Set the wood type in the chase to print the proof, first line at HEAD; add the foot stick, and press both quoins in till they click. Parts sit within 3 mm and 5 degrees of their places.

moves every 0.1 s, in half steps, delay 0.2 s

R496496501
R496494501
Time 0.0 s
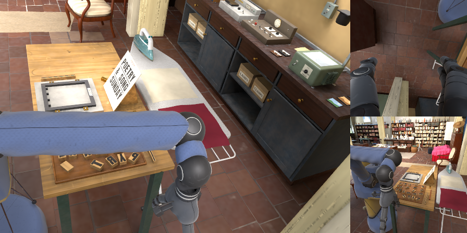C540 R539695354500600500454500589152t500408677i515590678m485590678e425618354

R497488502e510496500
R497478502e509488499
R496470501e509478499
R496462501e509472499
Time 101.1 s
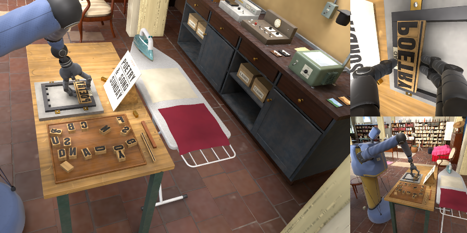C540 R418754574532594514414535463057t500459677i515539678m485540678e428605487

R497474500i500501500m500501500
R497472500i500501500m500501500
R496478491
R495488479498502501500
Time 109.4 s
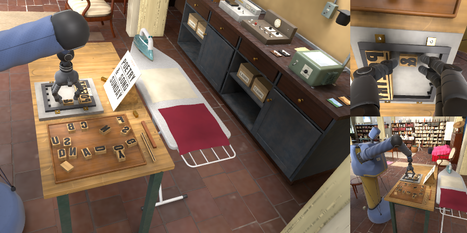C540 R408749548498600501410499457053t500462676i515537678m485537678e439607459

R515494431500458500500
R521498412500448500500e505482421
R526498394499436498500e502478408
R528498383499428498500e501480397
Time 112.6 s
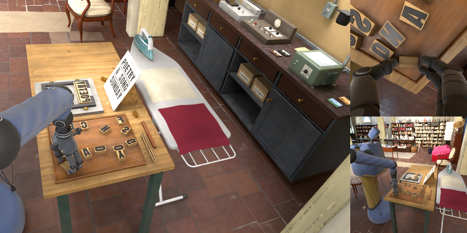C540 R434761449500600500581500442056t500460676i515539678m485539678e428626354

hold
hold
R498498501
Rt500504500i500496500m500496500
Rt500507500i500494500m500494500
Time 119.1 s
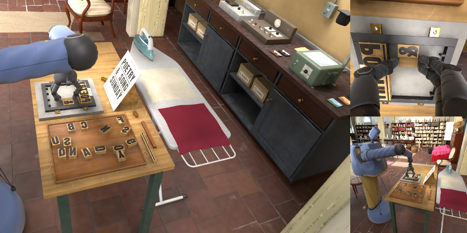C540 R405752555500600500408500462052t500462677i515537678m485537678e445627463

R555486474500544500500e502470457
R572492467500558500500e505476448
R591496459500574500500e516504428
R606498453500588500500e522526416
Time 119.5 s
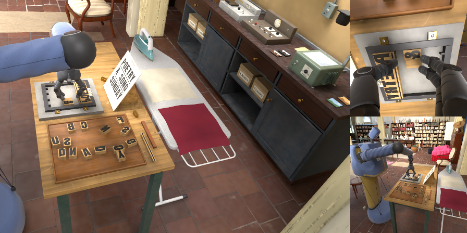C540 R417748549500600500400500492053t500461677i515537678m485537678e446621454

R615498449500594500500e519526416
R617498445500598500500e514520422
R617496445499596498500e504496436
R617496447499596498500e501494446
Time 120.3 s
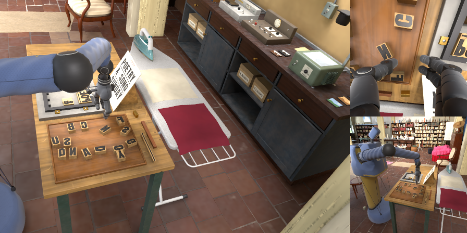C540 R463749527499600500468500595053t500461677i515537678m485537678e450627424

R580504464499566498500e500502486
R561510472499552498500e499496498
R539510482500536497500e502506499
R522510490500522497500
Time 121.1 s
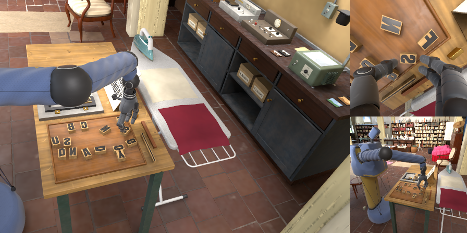C540 R489752514500600500537500593053t500461677i515537678m485537678e450629419

hold
R497498502
R495498503
R495496503
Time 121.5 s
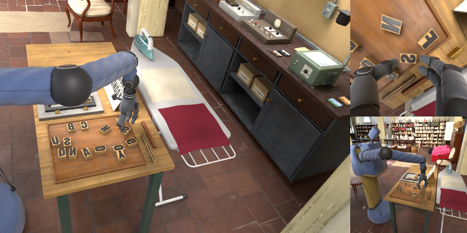C540 R488752514500600500537500593053t500461677i515537678m485537678e450629419

hold
hold
hold
R496508498t500498500i500502500m500502500
R495520496
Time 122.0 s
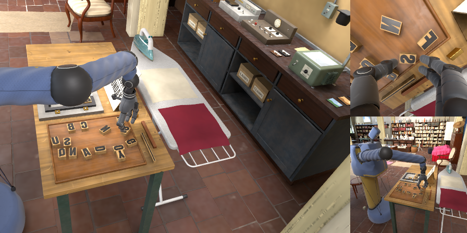C540 R488752515500600500537500593053t500461677i515537678m485537678e450629419

R496528498
R498528501
R498522501
R497514500
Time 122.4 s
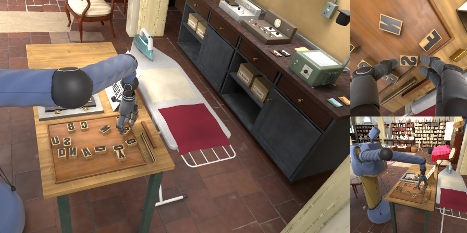C540 R488757514500600500537500593057t500460676i515539678m485539678e451633419

R496506501
hold
hold
hold
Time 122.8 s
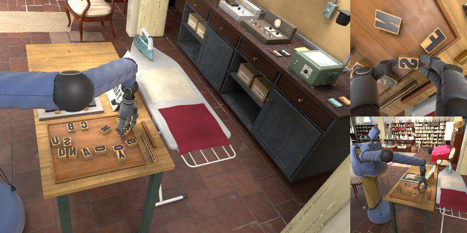C540 R488760514500600500537500593057t500460676i515539678m485539678e451634419

hold
Rt500504500i500496500m500496500
Rt500507500i500494500m500494500
Rt500503500i500497500m500497500
R497498500500502500500t500506499i500495499m500494499
Rt500509497i500492498m500492498
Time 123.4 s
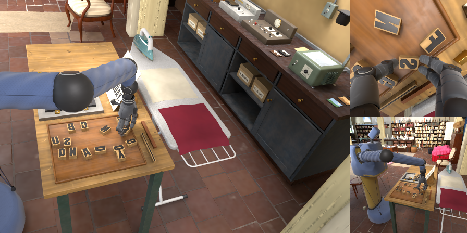C540 R488760514500600500537500593049t500464677i515535678m485536678e451634419

Rt500509498
R498496501t500509498i500492498m500493499
R498488501m500493499
R495478503500498500500e498488504
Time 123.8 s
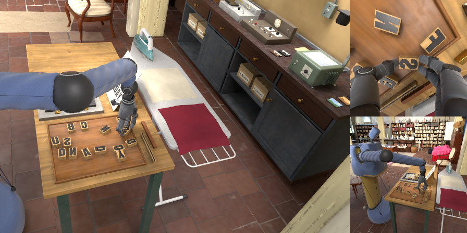C540 R488760514500600500538500593046t500465676i515534678m485534677e451635419

R486464508500492500500
R475454513500482500500
R459450521500470500500
R443458530498458501500
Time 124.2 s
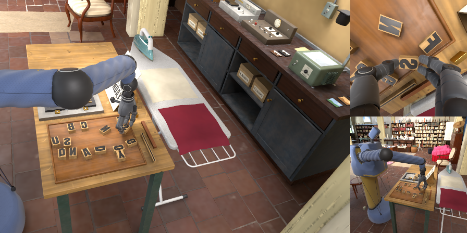C540 R486754516500600500532500595046t500465676i515534678m485534678e450630419

R425470543500442500500e493468532
R407484553500430500500e493470542
R393494556498418501500e492474552
R384496561498412501500e491476560
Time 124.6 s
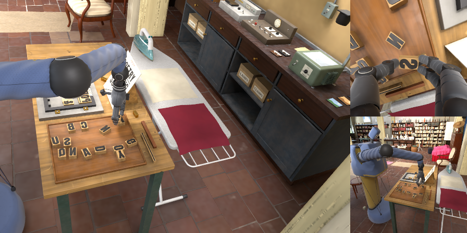C540 R468748526500600500484500599046t500465676i515534678m485534678e449622424

R379498565500408500500e490476566
R381498564500410500500e488478570
R381496564500410500500e485478576
R382498565500410503500e481478581
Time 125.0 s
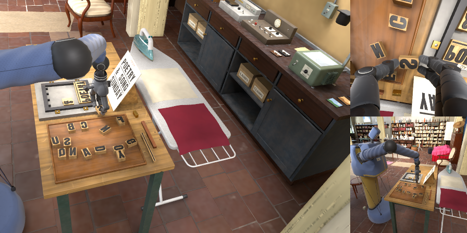C540 R443748540501600500425501566046t500465676i515534678m485534678e446616439

R382498565500410503500e476478585
R383498563501410502500e471480588
R394496557500418500500
R405498549500428500500
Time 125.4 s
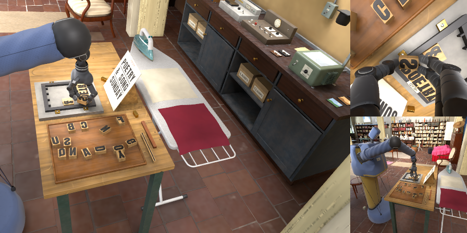C540 R421748552500600500401500513046t500465676i515534678m485534678e441610458

R424502541501442502500
R441504531501456502500
R459506521501470502500e487498534
R473506514501482502500
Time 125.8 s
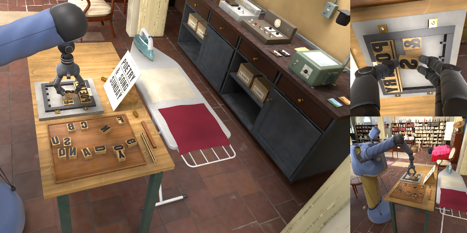C540 R404748562500600500406500466046t500465676i515534678m485534678e435608472

R487502506500492500500
R497500502500498500500
R498498501
hold
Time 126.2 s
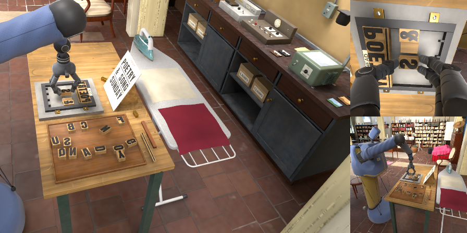C540 R402749563500600500408500460046t500465676i515534678m485534678e434607475

hold
R498506501500498500500
R500516503498498501500
R498524501
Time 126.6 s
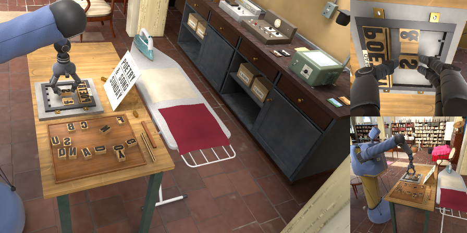C540 R402750563500600500408500460046t500465676i515534678m485534678e434608475

R498524501
R499518498
R498508497
R498502497
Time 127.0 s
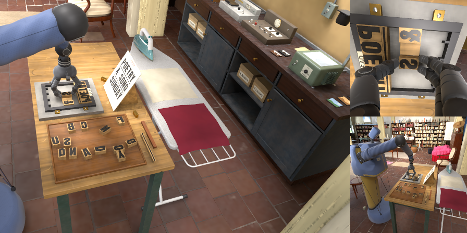C540 R402755563499600499409499459046t500465676i515534678m485534678e435611477

R498500497
hold
hold
hold
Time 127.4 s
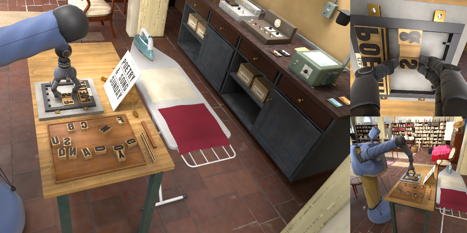C540 R402756562499600499409499460046t500465676i515534678m485534677e436612476

Rt500505499i500496499m500497499
Rt500499500i500499500m500499500
Rt500498500i500502500m500502500
Rt500498500i500502500m500502500
R498500501i500502500m500502500
hold
R497494502
R497484502t500499500i500501500m500501500
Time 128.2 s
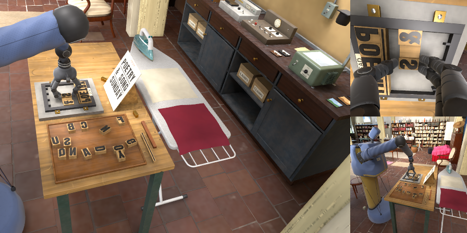C540 R402756562499600499409499459051t500463676i515536678m485536678e436612476

R500476500500498500500
R502468496500496500500
R510468490500492500500
R525476483502486499500e499476471
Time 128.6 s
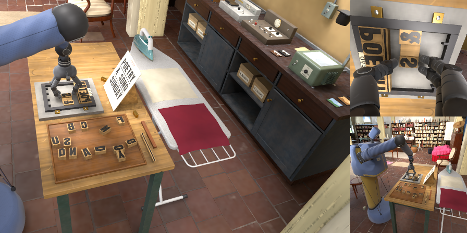C540 R403751562499600499409499457053t500462676i515537678m485537678e435609474

R540486474502478499500e504480463
R551492464500470497500
R566498454500462497500
R581498445502454499500
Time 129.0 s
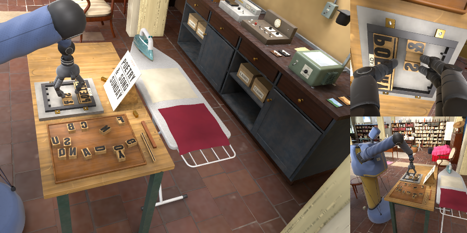C540 R411748556500600500417500444053t500462676i515537678m485537678e436604467

R593496437503448498500e512484423
R601496432503442498500e509482418
R604498429502440496500e509486418
R606498428503440498500e507490419
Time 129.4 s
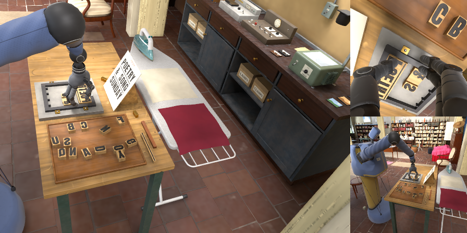C540 R431748543501600502444502417053t500462676i515537678m485537678e438600450

R604498429503440498500e507492422
R606496428505440497500e504494426
R606496428503438498500e502496433
R606496428503440498500e500498444
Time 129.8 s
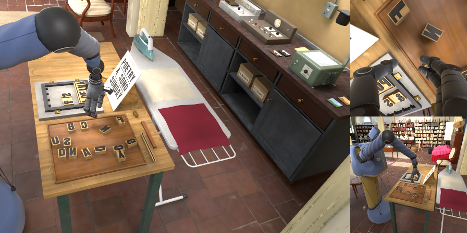C540 R454749527500600505486505401053t500462676i515537678m485537678e439598433

R606496431504440499500e509520440
R601496434504442499500e525556424
R595500436503446500500e533580421
R583498444502454499500e529580433
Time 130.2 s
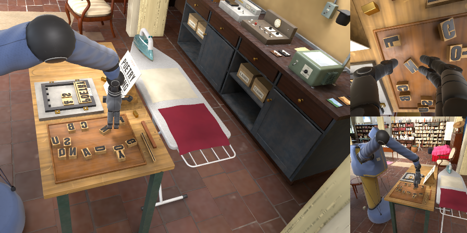C540 R477748511497600508530509405053t500462676i515537678m485537678e441602418

R567500456502462499500e522568455
R550506467502470499500e518558473
R536510478499478498500e514544488
R521512485499486498500e512538496
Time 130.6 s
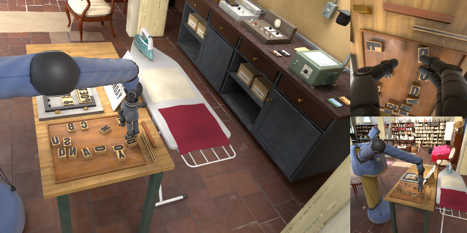C540 R493750500493599509558511419053t500462676i515537678m485537678e445616407

R510508493499492498500e509528499
hold
hold
hold
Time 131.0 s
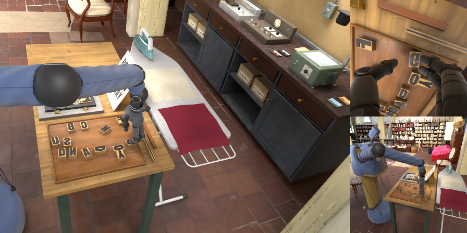C540 R495752498493599508562510422053t500462676i515537678m485537678e446620405

hold
R498508501t500498500i500502500m500502500
R498520501e509534496
R497522500e511542495
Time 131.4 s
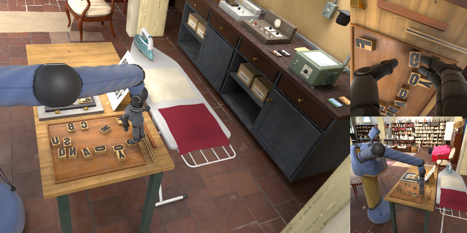C540 R495752498494599508562510422053t500461676i515537678m485537678e446621406

R497518500e509538496
R497508502
hold
R495498503
